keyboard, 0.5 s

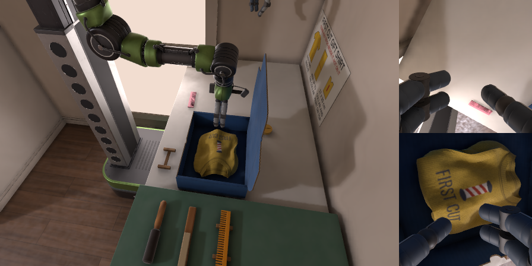R 65 595 562, -6 94 -34, -16 -35 -92, 26, tips 0 -22 146, 12 21 146, -12 21 147. L 238 398 1013, -14 99 0, 34 5 -94, 30, tips 0 24 146, 12 -23 147, -12 -22 146. Base. Camera 730, -1 76 65, 100 2 0

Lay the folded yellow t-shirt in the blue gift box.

R> a2 r1 s7 i1 e3 l1 z3 thumb 0 -2 0 index 0 2 0 middle 0 3 0
